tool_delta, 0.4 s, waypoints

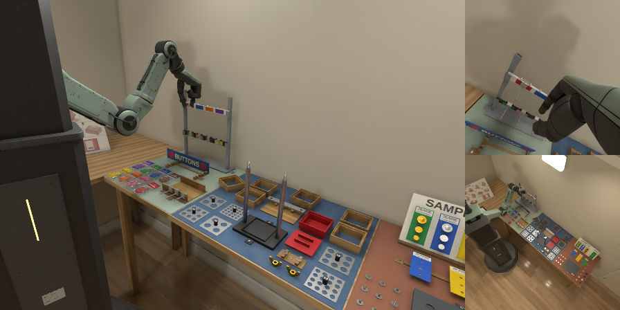R -201 225 1234, -1 100 0, 70 1 72, 9, tips 19 36 149, 21 76 151, 8 53 89, -13 48 79. Base. Camera 552, 2 36 93, 100 -4 0

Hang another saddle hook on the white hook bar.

R401396583501500500499t500499500i500501500m500500500r500500500 B500500500
